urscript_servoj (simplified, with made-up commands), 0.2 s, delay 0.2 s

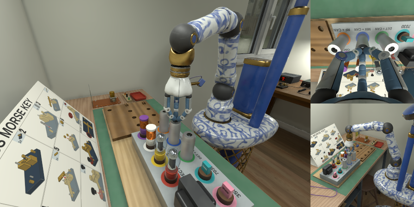R joints -24 15 -1 90 0 76 -38, 467 167 176, -1 -1 -100, 49 87 -1, 2, tips 0 -9 147, 10 6 147, -6 4 148. Torso joints 577. Base. Camera 704 531 434, -36 -83 -44, -92 39 1
servoj([-0.4134, 0.2563, -0.0255, 1.5777, 0.0001, 1.3178, -0.6681])
rq_move(251)
set_thumb([0.000, -0.009, 0.147])
set_index([0.010, 0.006, 0.147])
set_middle([-0.006, 0.004, 0.148])
set_torso([0.577])
set_base([0.000, 0.000, 0.0000])

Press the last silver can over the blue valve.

servoj([-0.4133, 0.2585, -0.0252, 1.5849, 0.0001, 1.3086, -0.6679])
rq_move(255)
set_thumb([0.000, -0.002, 0.145])
set_index([0.003, 0.002, 0.145])
set_middle([0.000, 0.000, 0.144])
set_base([0.000, 0.000, 0.0001])
